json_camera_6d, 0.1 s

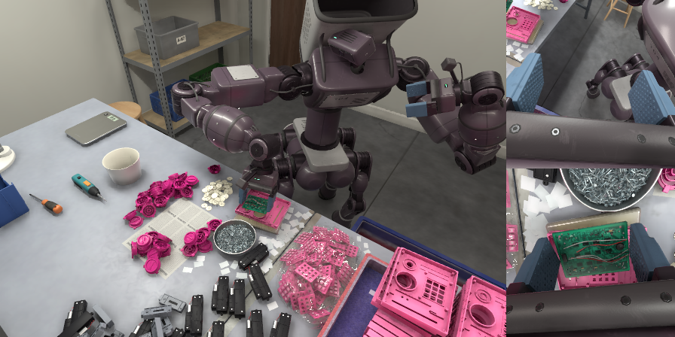R 10 100 960, -13 92 38, -93 -24 28, 77. L 448 -194 909, -86 6 50, 33 -68 65, 94. Camera 806, -1 -76 -65
{"right": {"position": [0.010, 0.100, 0.960], "rotation": [-0.345, 0.317, -0.883, -0.930, -0.243, 0.276], "gripper": 0.077}, "left": {"position": [0.448, -0.194, 0.909], "rotation": [-0.382, -0.727, -0.570, 0.328, -0.683, 0.652], "gripper": 0.094}}

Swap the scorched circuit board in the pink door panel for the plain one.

{"right": {"position": [0.020, 0.083, 1.001], "rotation": [-0.398, 0.295, -0.869, -0.906, -0.277, 0.321], "gripper": 0.066}, "left": {"position": [0.448, -0.194, 0.909], "rotation": [-0.382, -0.727, -0.570, 0.327, -0.683, 0.653], "gripper": 0.094}}
